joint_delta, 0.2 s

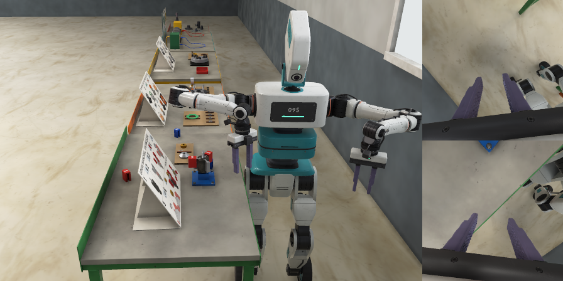R joints 126 65 -114 138 -75 82 31, 311 -230 157, 5 4 -100, -62 78 0, 64. L joints 94 50 -85 103 94 -97 33, 459 240 148, 0 0 -100, -34 -94 0, 43. Torso joints 378. Base. Camera 1800 -336 989, -90 -2 -43, -2 100 0

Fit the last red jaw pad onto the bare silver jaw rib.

R538638514505514598401500 L500499500500500500501500 B500500500
